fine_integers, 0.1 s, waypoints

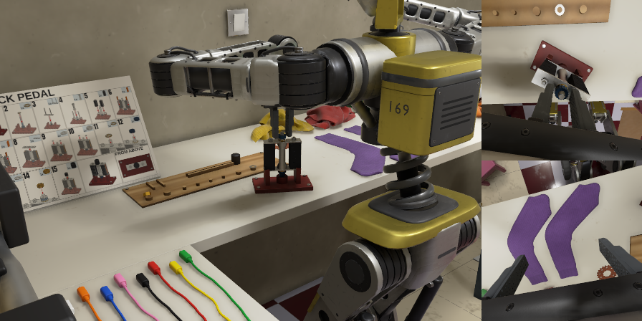R 299 -291 1052, 0 0 -100, 0 100 0, 110. L 306 55 969, -1 0 -100, -26 -97 0, 26. Base. Camera -619 805 1347, 78 -52 -36, -57 -82 -3
29949,-29097,105230,2,31414,3,11000,30634,5542,96852,-31133,4130,94,2590,0,0,0

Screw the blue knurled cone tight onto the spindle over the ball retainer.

29959,-29151,105238,3,31415,4,11000,30667,5476,96890,-31175,-3947,79,2590,-12,-9,0
